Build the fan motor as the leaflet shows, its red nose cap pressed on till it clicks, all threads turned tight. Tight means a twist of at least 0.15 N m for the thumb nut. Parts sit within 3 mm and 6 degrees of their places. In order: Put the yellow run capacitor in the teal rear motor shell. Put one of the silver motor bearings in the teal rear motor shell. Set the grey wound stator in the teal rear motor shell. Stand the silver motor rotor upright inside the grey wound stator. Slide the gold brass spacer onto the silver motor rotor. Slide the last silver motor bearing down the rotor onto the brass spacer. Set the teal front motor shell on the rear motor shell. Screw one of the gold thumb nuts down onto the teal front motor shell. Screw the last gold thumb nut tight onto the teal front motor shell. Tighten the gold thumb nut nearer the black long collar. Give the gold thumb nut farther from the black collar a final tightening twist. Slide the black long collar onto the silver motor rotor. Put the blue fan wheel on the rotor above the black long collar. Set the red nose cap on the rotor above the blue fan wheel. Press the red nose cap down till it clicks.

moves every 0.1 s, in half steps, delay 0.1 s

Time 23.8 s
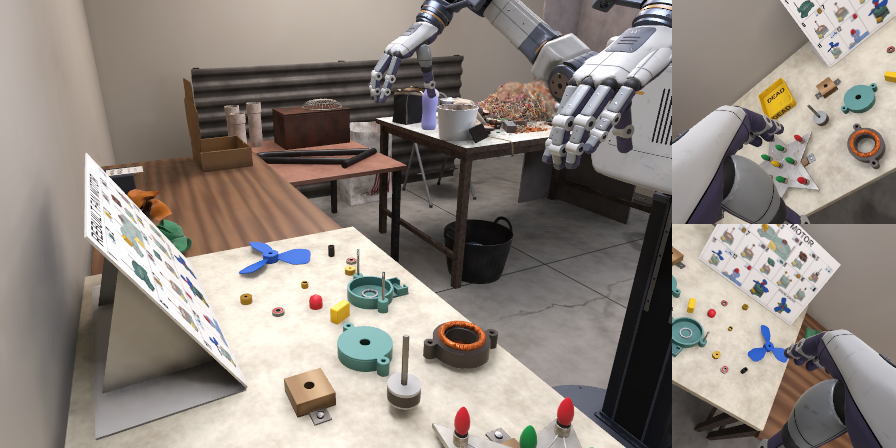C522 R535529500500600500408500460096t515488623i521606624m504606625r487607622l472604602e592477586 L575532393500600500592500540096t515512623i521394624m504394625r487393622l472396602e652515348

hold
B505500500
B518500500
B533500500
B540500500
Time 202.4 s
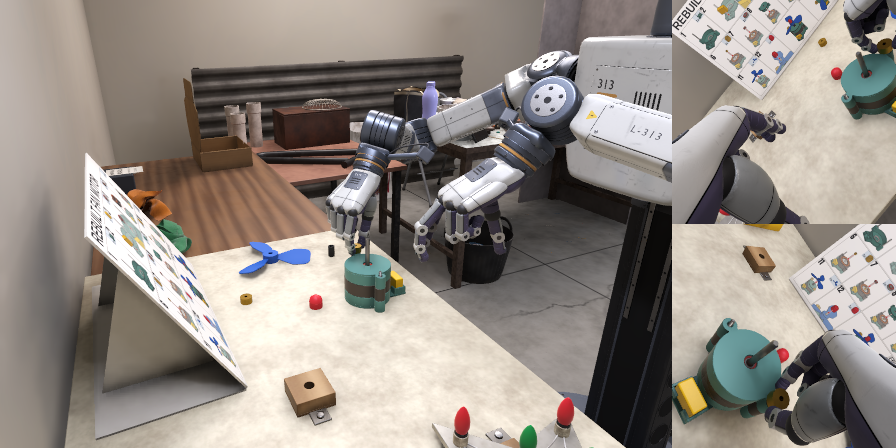C522 R507591456497600500436498424007t515530625i516562625m506543571r490540563l479539557e548564552 L544572410500600500600500507096t515511623i524396625m506396625r490460566l479461560e621537348

R499500498497608500500t501510497i501490497m500500497l501501498
R499500498497612500500t501511496i501488496m500500497r500500497l500500498
R499500498497610500500t502513496i502487496m500500497l500500498e496520400
R502498499497600500500t501510497i501490497
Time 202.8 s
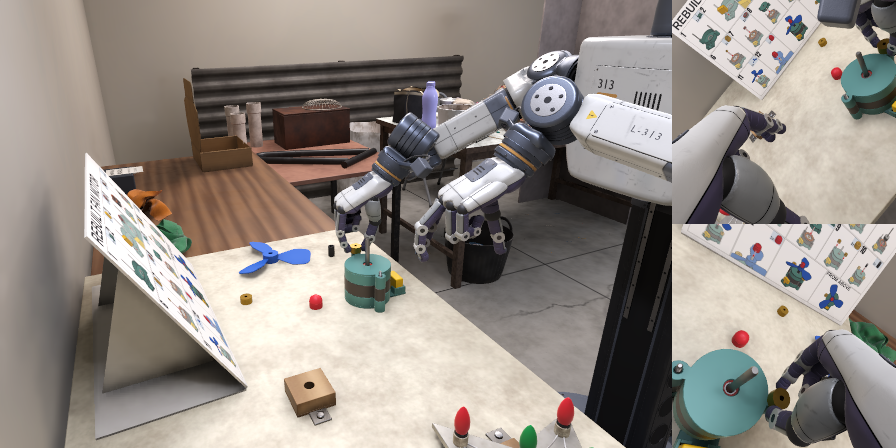C522 R507591456497600499400497491007t514530624i516562625m507543568r490540560l479539554e548570539 L544572410500600500600500507096t515511623i524396625m506396625r490460566l479461560e621537348

R503498500500544500500t501503499i501497499m500500501r500500501l501500500
R503498500503480500500t501499500i500501500m500500502l500500501
R500500503504438499500t500496501i500503500
R501500502503422500500l500500501e497480574
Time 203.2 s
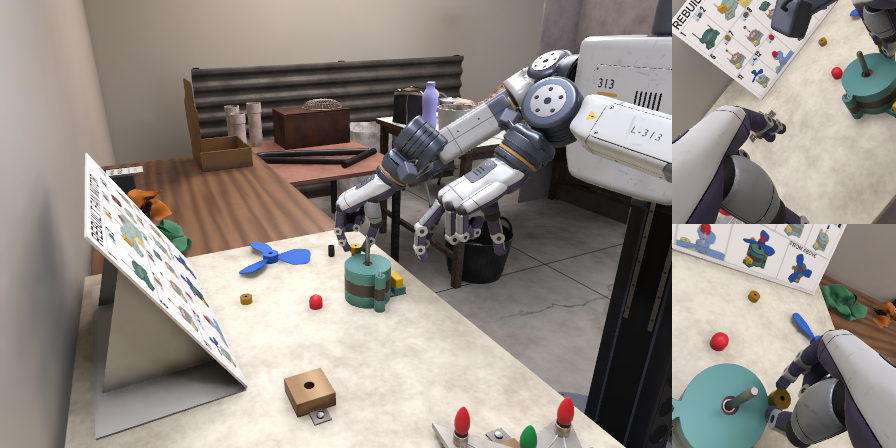C522 R507591456497600500400497509009t515529624i516564625m507543568r491540560l479539554e548572530 L544572410500600500600500507096t515511623i524396625m506396625r490460566l479461560e621537348

R500500500503416500500
R500500500503412500500t500499500i500502500m500500502r500500502l501500502
R500500500502412499500i499502500m500499503r500501503l500500503
R500500500502412499500m500500504r500501503
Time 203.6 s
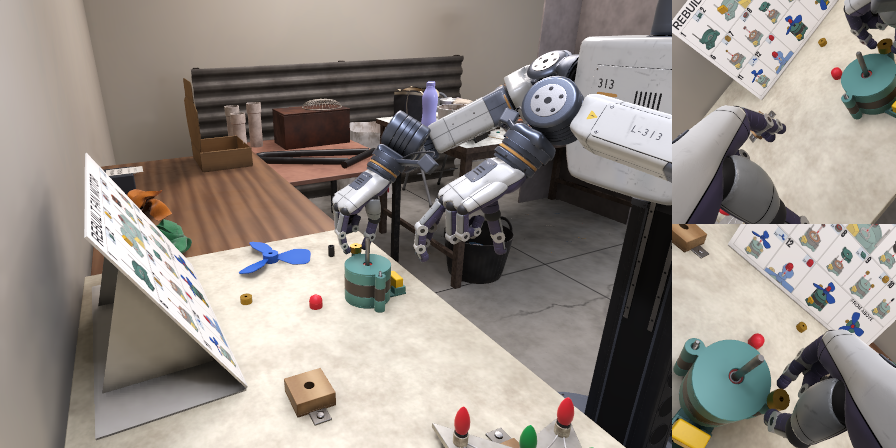C522 R507591456497600501414498449013t514527625i516566625m507543569r491540561l479539556e547568545 L544572410500600500600500507096t515511623i524396625m506396625r490460566l479461560e622537348

R500498500500414500500r500500502l500500503
R500498500500420500500m500500502r499500502
R497498500500448500500m499500502r499500502
Rr500500502l500500501
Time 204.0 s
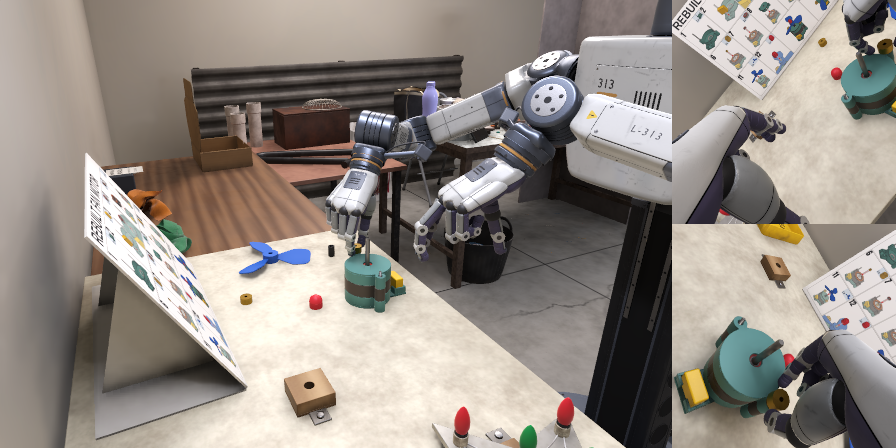C522 R507591456497600500456499410013t514527624i515567625m507543573r490541565l479539559e547563552 L544572410500600500600500507096t515511623i524396625m506396625r490460566l479461560e622537348

Rm500501501
hold
Rt500506500i500496500
R501502502
R501502502500502500500t500501500i500495500
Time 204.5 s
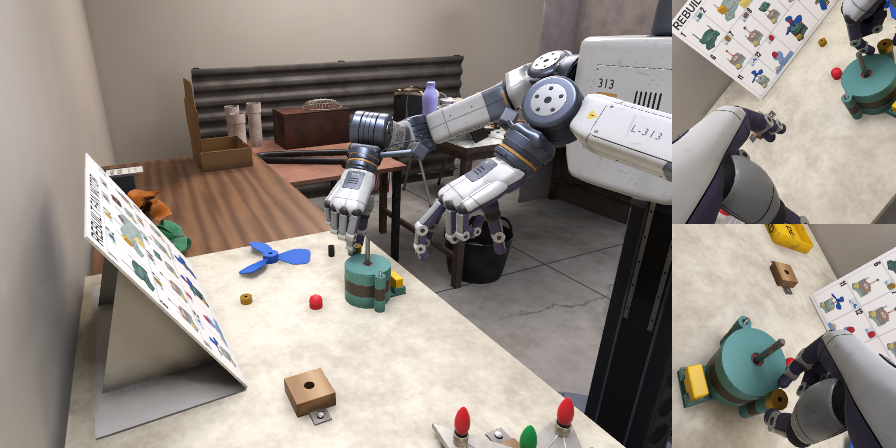C522 R507591456497600500459499409011t515528625i515565625m507544574r490540566l479539560e547562552 L544572410500600500600500507096t515511623i524396625m506396625r490460566l479461560e621537348

R503502500500506500500i500495500
R502502499500512500500t501502499i500499500
R500502500499528498500t501508498i501495498m500500499r500500499l500500499
R500500500497548500500t502514496i502490496m500500497r500500497l501500497
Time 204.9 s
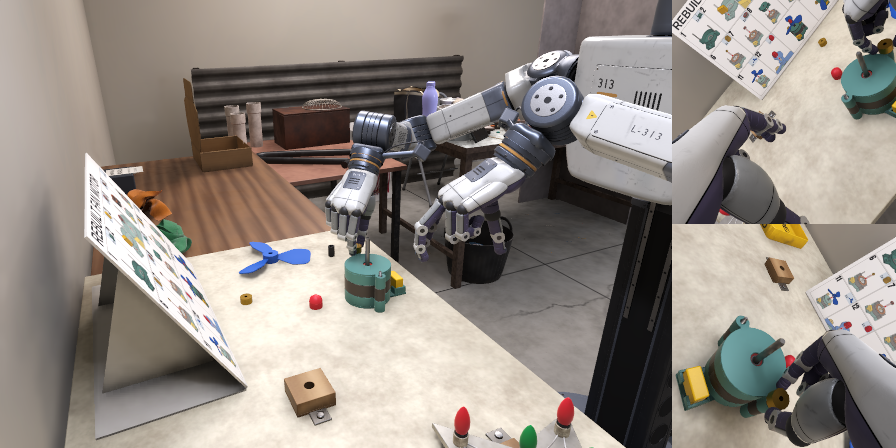C522 R507591456497600500453499412009t515529624i515563626m507544574r490540566l479539560e547562553 L544572410500600500600500507096t515511623i524396625m506396625r490460566l479461560e621537348

R502500499497576500500t502516496i502487496
R502500499497598500500i502487496m500500497r500500497l501501497
R500500497497608500500m500500497r500500497l501500497
R499500498497610500500t503513496m500500497l500500498e492524414
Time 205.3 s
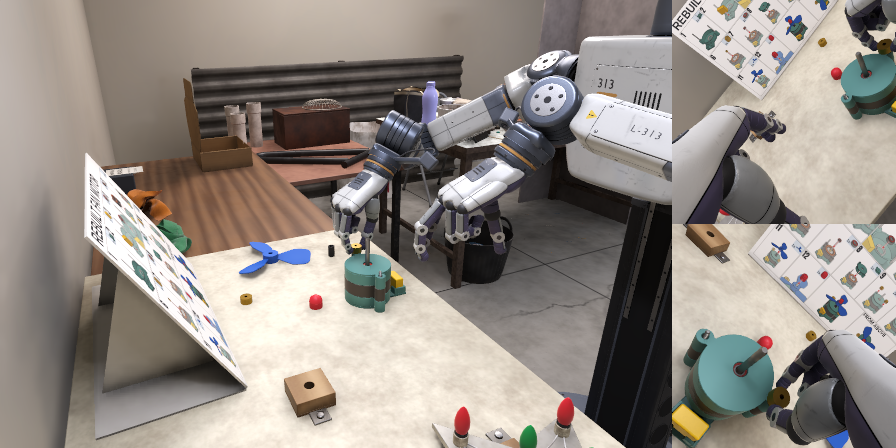C522 R507591456497600499412497453006t514532624i516563625m507544571r490540562l479539556e548567548 L544572410500600500600500507096t515511623i524396625m506396625r490460566l479461560e621537348

R500500500497610500500m500500497r500500497l500500498
R500500500500600500500t502510497i501490497
R502500499502544499500t500503499i500496499m500500501r500500501l501500500
R502500499503480500500t499499500i500501500
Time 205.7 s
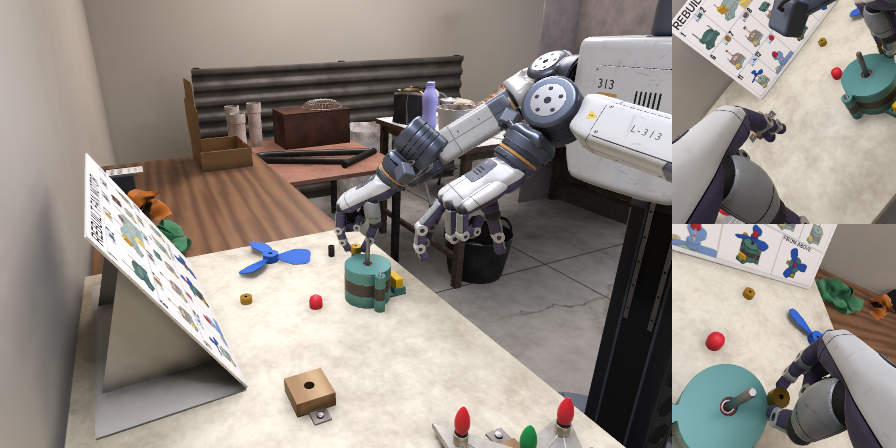C522 R507591456497600499403497523007t514532624i516563625m507544567r491540559l479539554e547572529 L544572410500600500600500507096t515511623i524396625m506396625r490460566l479461560e621537348

R501500502503430500500t500497500i500503500l500500501e496482566
R501500502503404500500t500497500i500503500
R500500500503394500500
R500500500503392500500t500498500m500500501r500500501l500500501
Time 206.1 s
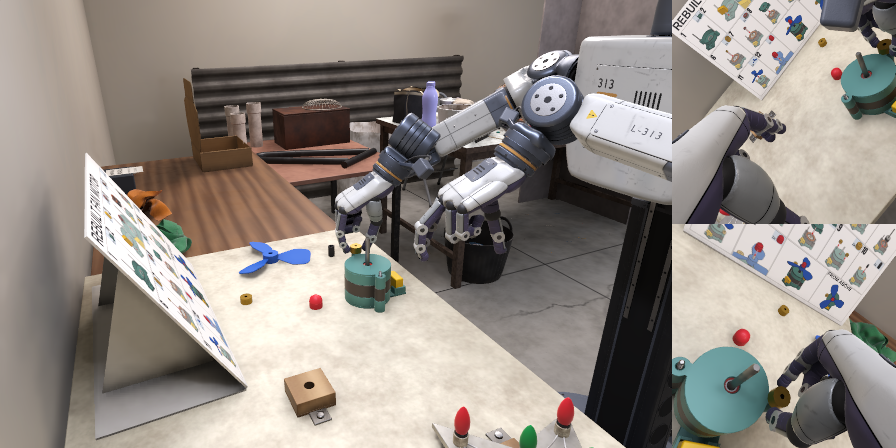C522 R508592456497600500404497472012t513529624i515566625m507544569r491540561l479539555e547569539 L544572410500600500600500507096t515511623i524396625m506396625r490460566l479461560e621537348

R500498500503392500500t501498500m500500502r500500502l500500502
R498498501501396502500t502505500i500495500m499500505r499500505l500500505
R497496500500426500500t501505500i500495500
R497498500499462498500i500495500
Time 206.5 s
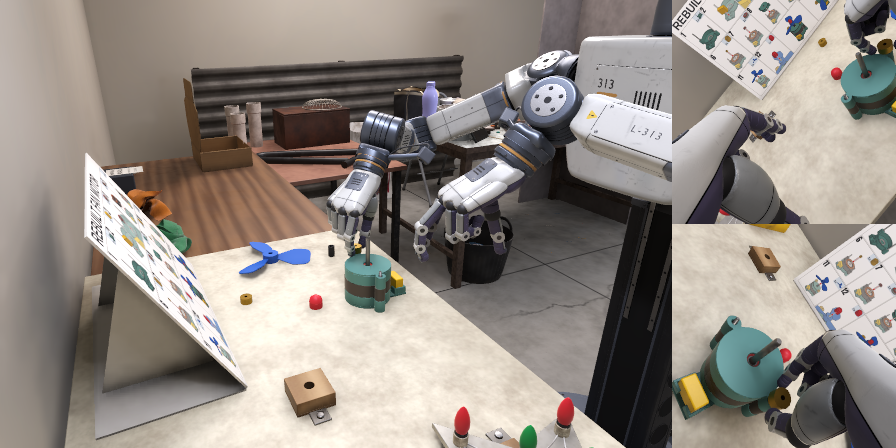C522 R508592456496600501449499414010t515529624i515565626m506544573r490540565l479539558e547563552 L544572410500600500600500507096t515511623i524396625m506396625r490460566l479461560e622537348

R499498498499490498500t500501499i500497499
R498500501498508501500t501507498i501493498m500500499r500500498l500500499
R500500500498528501500t501513496i502488496m500500497r500500497l501500497
R500500500497550500500t501515496i502487496
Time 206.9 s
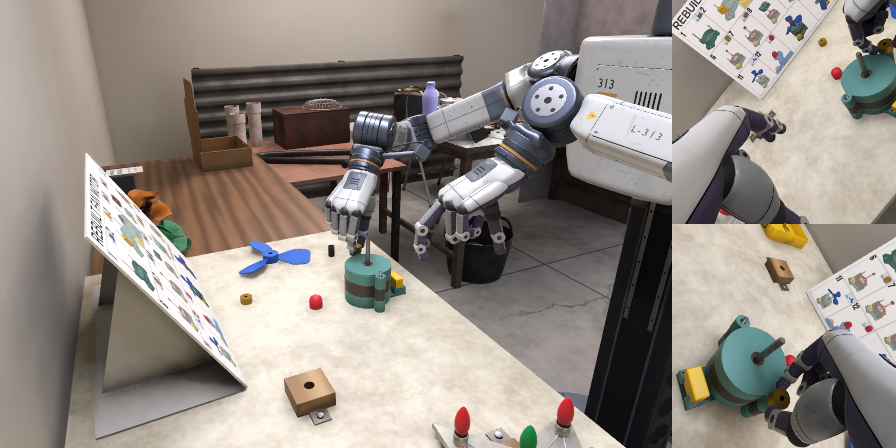C522 R507591456497600500453498412008t515530624i516563625m506544574r490540565l478539559e547562553 L544572410500600500600500507096t515511623i524396625m506396625r490460566l479461560e622537348

R500500500499576498500m500500497r500500497l501501497
R500500500499596498500m500500497r500500497
R500500500497606500500m500500497l500500498e494524434
R500500500496610501500m500500497r500500497l500500498
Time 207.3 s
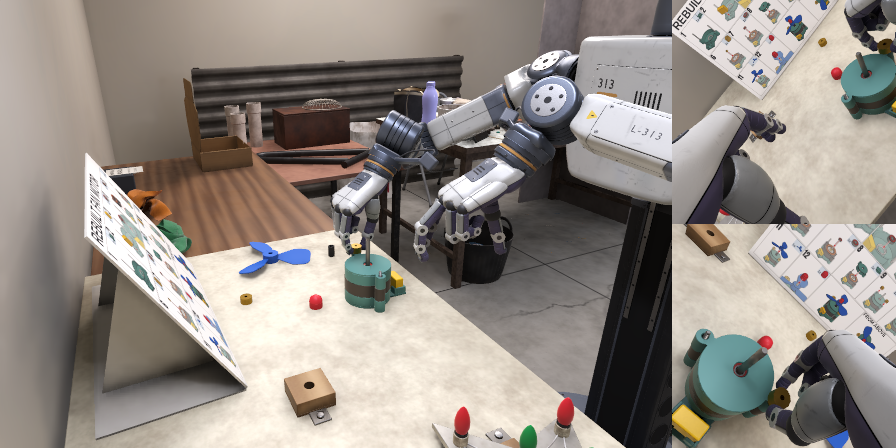C522 R507592456498600500412498453007t515531624i516562625m506544570r490540562l479540556e548566548 L544572410500600500600500507096t515511623i524396625m506396625r490460566l479461560e621537348

R500500500497612500500
R500500500497600500500t501510497i501490497m500500498
R502498499500544500500t500503499i500496499m500500501r500500501
R501498502503478500500t501499500i500501500l500500501e494490521
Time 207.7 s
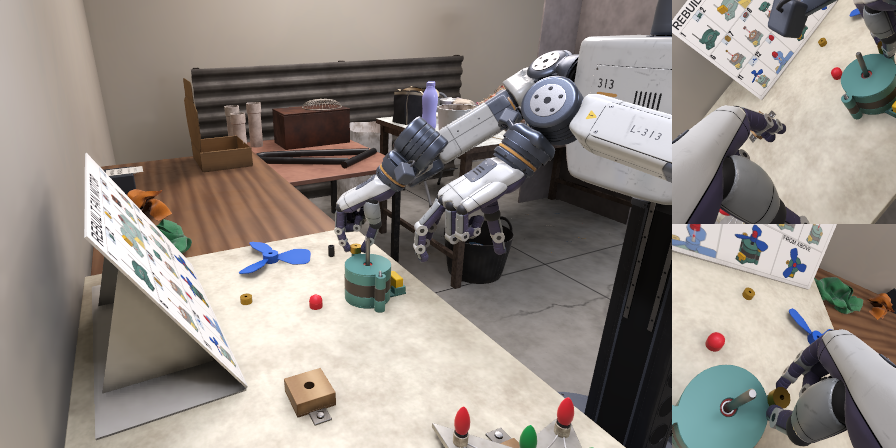C522 R507591456497600499403497524007t514532624i516563625m506544567r490540559l478540554e547572529 L544572410500600500600500507096t515511623i524396625m506396625r490460566l479461560e621537348

R500500503504430499500t501497500i500503500
R501500502503406500500t500497500i500503500
R501500502503394500500t500498500
R500500500503390500500t500499500m500500501r500500501l501500501
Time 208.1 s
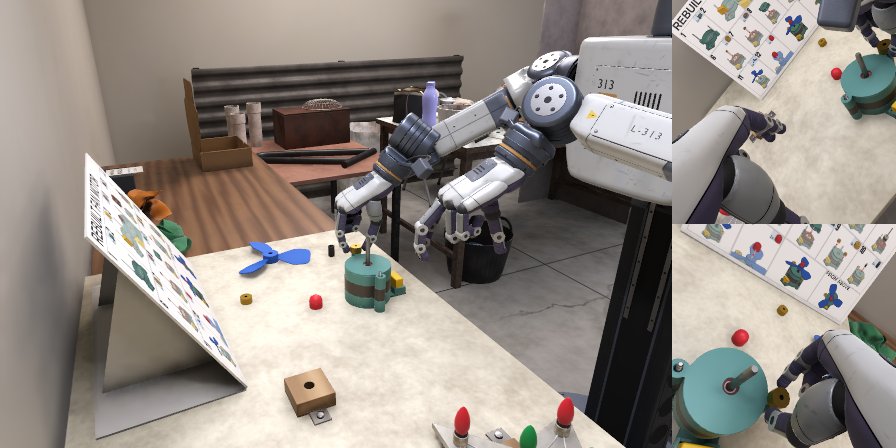C522 R507591456497600500404497472012t514528624i516566626m506544568r490540561l478540555e547569539 L544572410500600500600500507096t515511623i524396625m506396625r490460566l479461560e621537348

R500500500502394499500m500500502r500500502l500500502e501462565
R500500500500400500500t501504501i500495500m500499506r500500505l501499505
R498498501500426500500i500494500
R500498497497458500500t500504500i500493500m500500503
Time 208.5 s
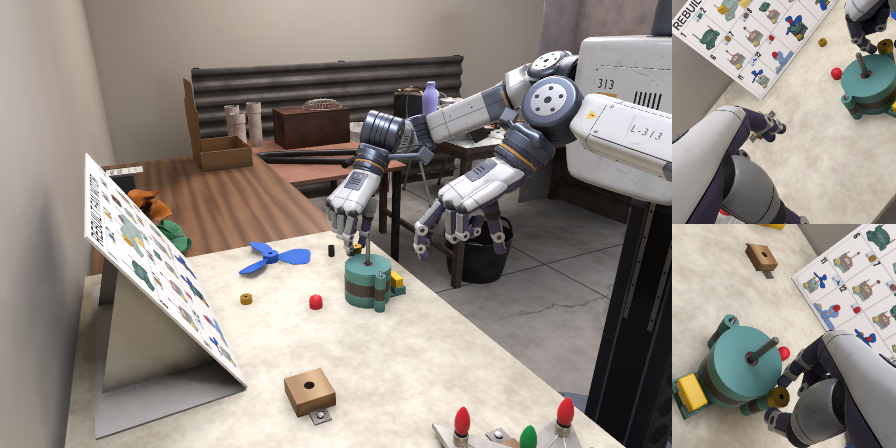C522 R507592456497600500448499415010t515529625i515565626m506543573r490540564l479539558e547562553 L544572410500600500600500507096t515511623i524396625m506396625r490460566l479461560e621537348

Ri500496499
R500500500500506500500t500509497i501492497m500500499r500500499l500500499
R500500500500528500500t501515496i502488496m500500497r500500497l500500497
R500500500497548500500t501516495i502486495l501500497
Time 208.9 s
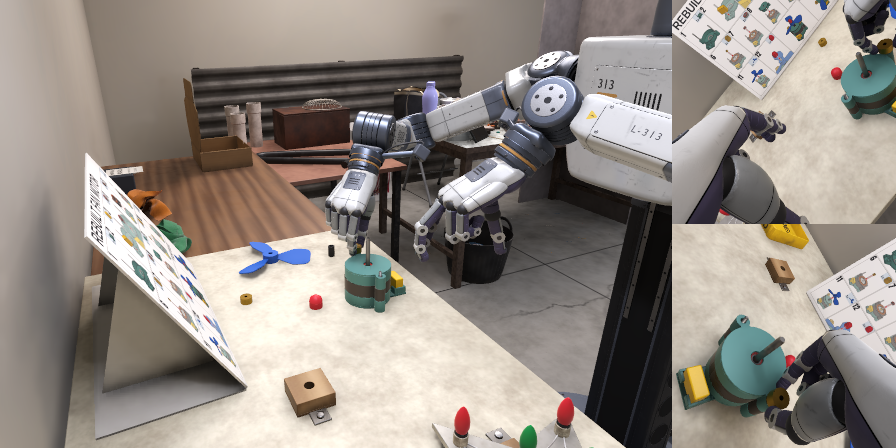C522 R507591456497600500453499412008t515530625i515562626m506544574r490540565l479539559e547561554 L544572410500600500600500507096t515511623i524396625m506396625r490460566l479461560e621537348

R500500500497572500500t502516495m500500497r500500497
R500500500497596500500m500500497r500500497l501501497
R500500500497608500500m500500497
R499498498497612500500t502513496i502487496m500500497r500500497l500500498
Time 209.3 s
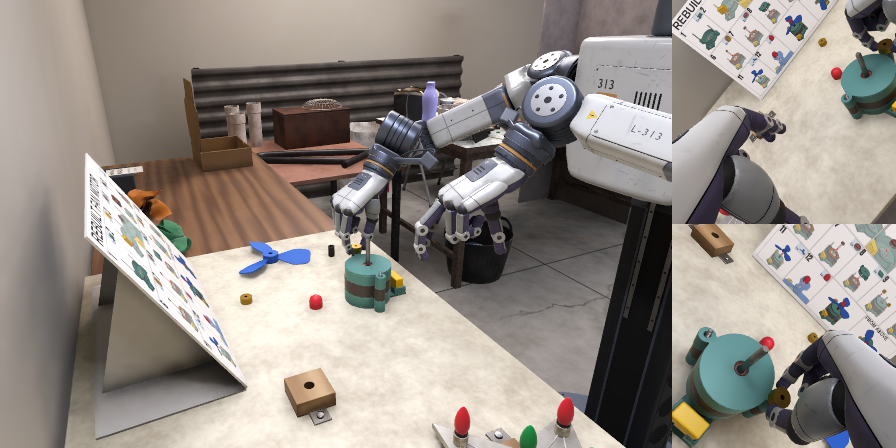C522 R508592456497600499413497452007t515532624i515563625m506544570r490540561l479540555e547565549 L544572410500600500600500507096t515511623i524396625m506396625r490460566l479461560e621537348

R497498500497610500500t502514496i503485495m500500497r500501497l500500498
R500498500497602500500t502511497i502488497r500500498e496514403
R501498502500550500500t500504499i500496499m500500501r500500501l500501500
R500498500503486500500t500499500i499501500l500500501
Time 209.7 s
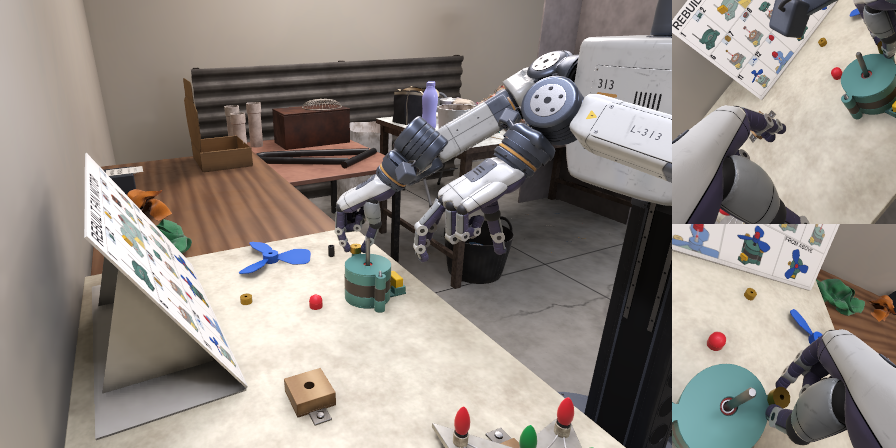C522 R507591456497600499403497523007t515532624i516563626m506544567r490540558l479540553e547571530 L544572410500600500600500507096t515511623i524396625m506396625r490460566l479461560e621537348

R501500502503442500500t500497500i499503500
R501500502503422500500t500496500i500503500
R501500502503414500500
R500500500503414500500m500500502r500500502l501500501
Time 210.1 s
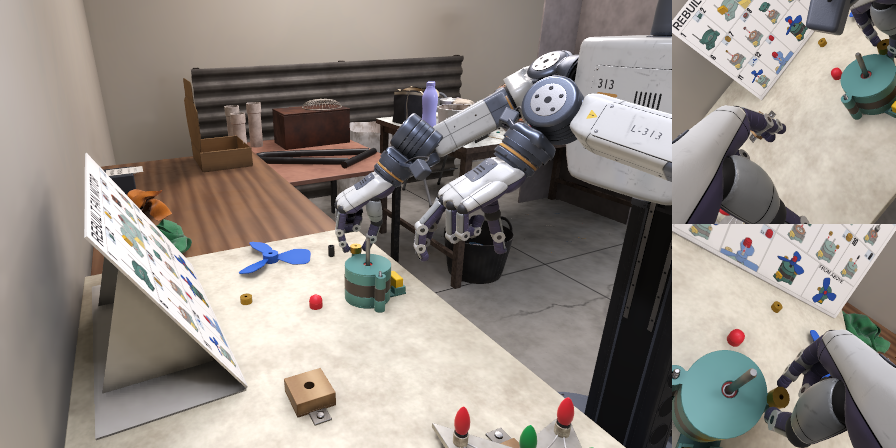C522 R507591456497600500402497481012t515528624i515566626m506544568r490540560l478540554e546569538 L544572410500600500600500507096t515511623i524396625m506396625r490460566l479461560e621537348

R500500500502414499500m500499503l500500502e502470564
R500500500502412499500m500499503r500500502
R500500500500412500500m500500502r500500502l500500502
R500500500500418500500m500500502r500500502
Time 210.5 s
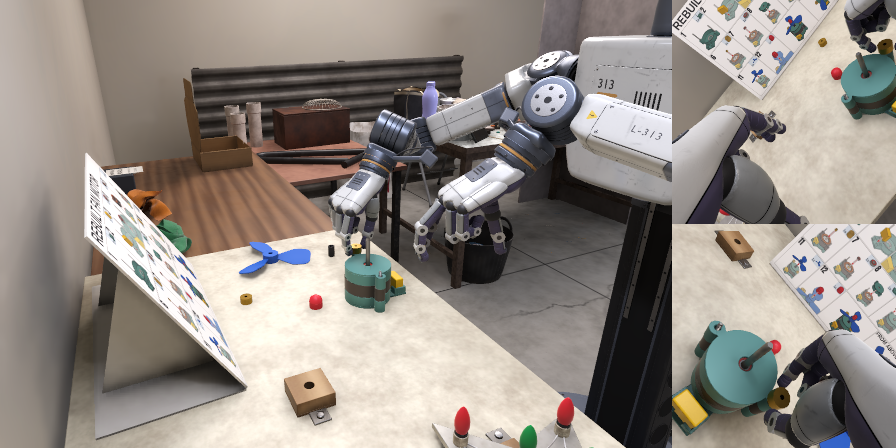C522 R508592456497600501432499426013t515527624i515567626m507543571r490540562l478540556e547563551 L544572410500600500600500507096t515511623i524396625m506396625r490460566l479461560e622537348

R499498498500446500500m500500502r500500502l500500502
R499498498498478501500r500500502
Rm500501501
R500500500499500498500r500500502l500500501
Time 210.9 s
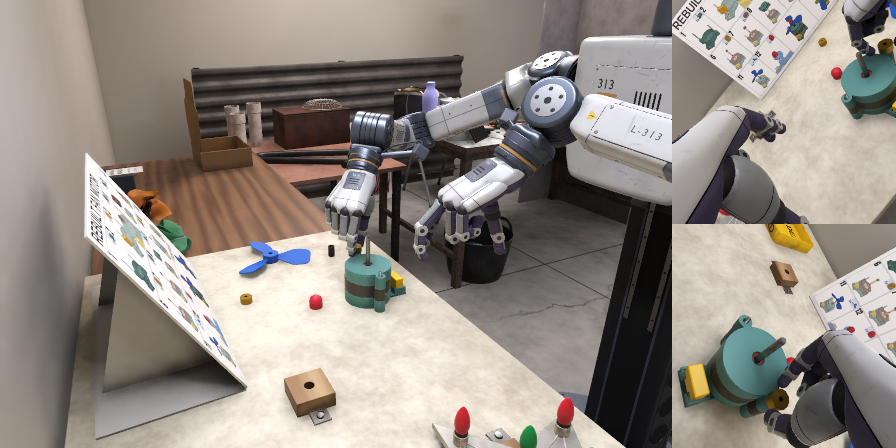C522 R507591456496600500460498409013t515527624i515567626m507543573r491540565l478540558e547560554 L544572410500600500600500507096t515511623i524396625m506396625r490460566l479461560e621537348

Rl501499501
R500500500
Rt500505500i500494500
Ri500493500
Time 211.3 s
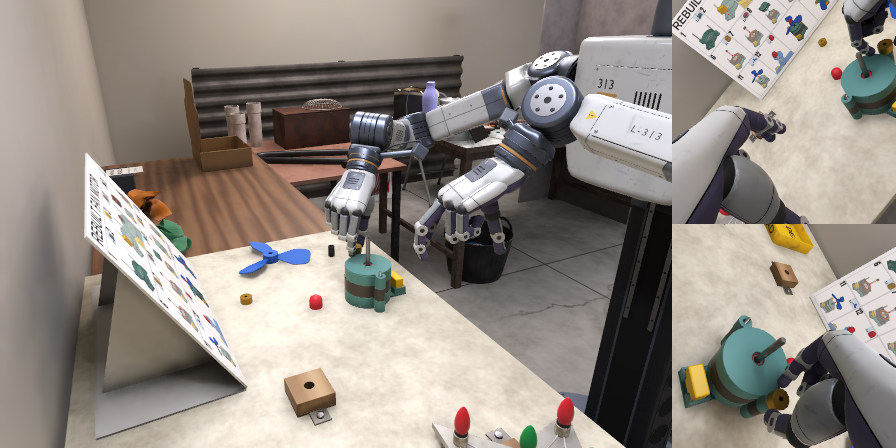C522 R507591456497600499459498409013t515527624i515567626m507544574r491540566l479539559e547560554 L544572410500600500600500507096t515511623i524396625m506396625r490460566l479461560e621537348

R500500503500502500500t500505500i500493499
R498502501500506500500t500501500i500497499
R500502500500512500500t501506498i502492497r499501499
R500500500500528500500t501511497i502487496m500500497r500500497l500500498
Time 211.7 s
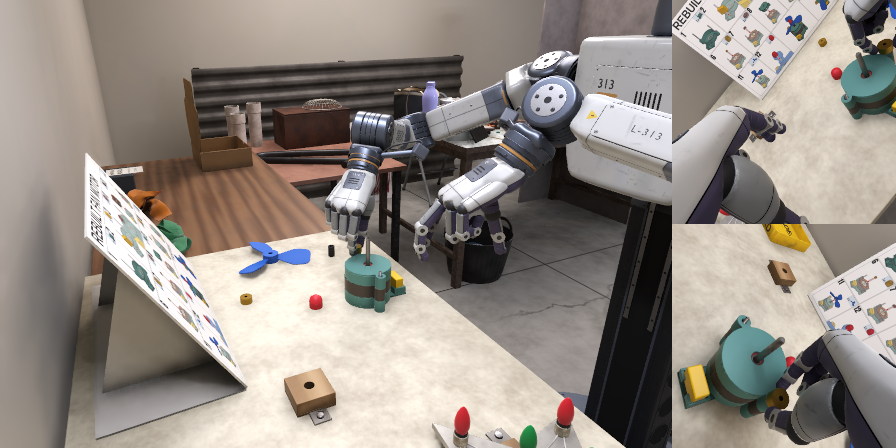C522 R507591456497600499457498410009t515529625i515562626m507544574r491540566l479539559e547560554 L544572410500600500600500507096t515511623i524396625m506396625r490460566l479461560e621537348

R500500500500546500500t502515495i503484495r500500497
R500500500497572500500t502514496m500500497r500500497l501500497
R500500500497596500500i502485495m500500497r500500497
R500500500497608500500m500500497r500500497l501501498
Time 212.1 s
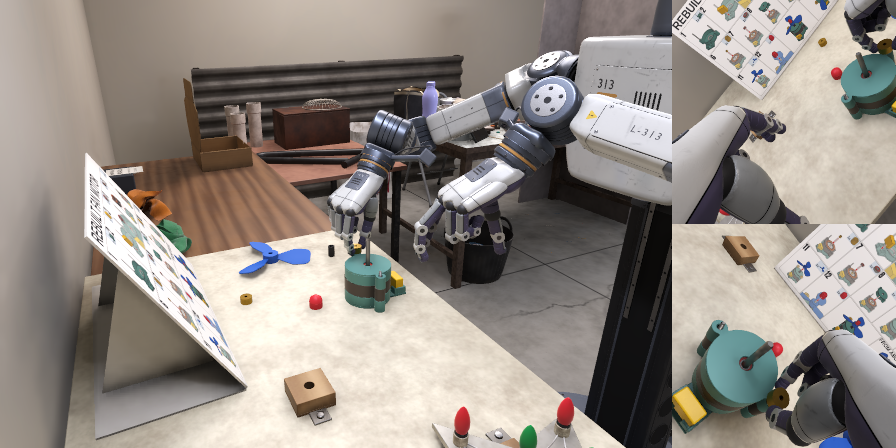C522 R507591456497600499424497435007t514531624i517562626m507544570r490540563l479539557e547563552 L544572410500600500600500507096t515511623i524396625m506396625r490460566l479461560e621537348

R500500500497612500500m500500497r500500497l500500498
R500500500497612500500e493522403
R503500500499602498500t502511497i501488496m500500498r500500498l500500498
R503500500500550500500t501504499i501495499m499500500r500501500l500501500
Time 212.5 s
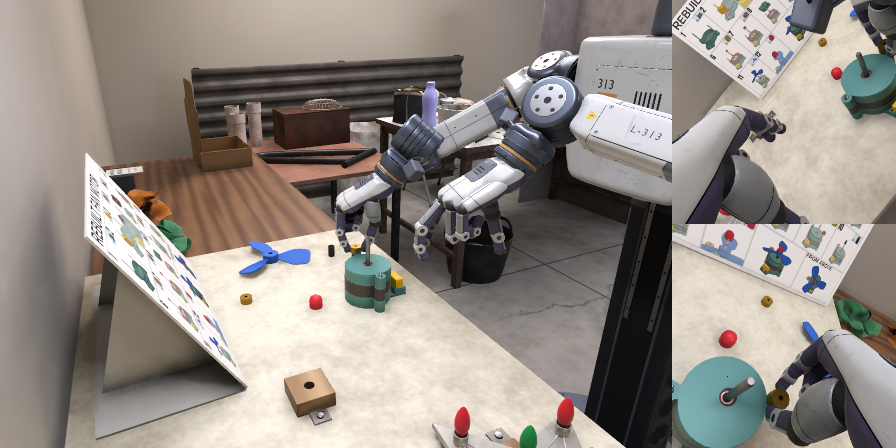C522 R507591456497600499401497510007t514531624i516561626m507544567r491540560l479539554e546569535 L544572410500600500600500507096t515511623i524396625m506396625r490460566l479461560e621537348

R503500500503484500500t500499500i500501500m500500501r500500501l500500501
R501500502503434500500t500497500i500503500
R500500500504406499500t500496500i500504500e501476587
R500500500503394500500
